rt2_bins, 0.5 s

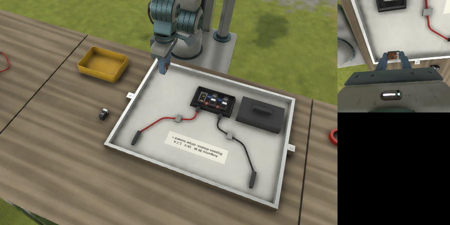R 401 8 103, 0 1 -100, 100 -9 0, 35. Camera 1059 218 782, -56 -16 -81, -30 95 2

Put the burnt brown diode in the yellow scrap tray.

0 117 32 125 129 128 125 198
